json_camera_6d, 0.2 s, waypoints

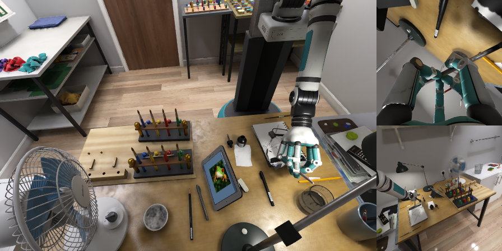R 359 153 576, -14 99 -7, 94 11 -33, 6, tips 0 -7 131, 28 -4 148, 6 12 134, -7 12 134, -29 -6 149. Base. Camera 668, -7 -65 -76
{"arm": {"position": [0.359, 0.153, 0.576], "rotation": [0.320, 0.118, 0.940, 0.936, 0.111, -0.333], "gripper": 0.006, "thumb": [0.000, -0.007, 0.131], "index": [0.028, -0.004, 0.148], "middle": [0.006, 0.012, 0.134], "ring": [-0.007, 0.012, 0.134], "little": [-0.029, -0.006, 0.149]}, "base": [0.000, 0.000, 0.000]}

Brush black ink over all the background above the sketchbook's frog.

{"arm": {"position": [0.399, 0.150, 0.575], "rotation": [0.322, 0.116, 0.940, 0.935, 0.116, -0.335], "gripper": 0.000, "thumb": [0.000, -0.006, 0.131], "index": [0.026, 0.001, 0.147], "middle": [0.004, 0.006, 0.131], "ring": [-0.004, 0.007, 0.130], "little": [-0.026, 0.001, 0.147]}, "base": [0.000, 0.000, 0.000]}
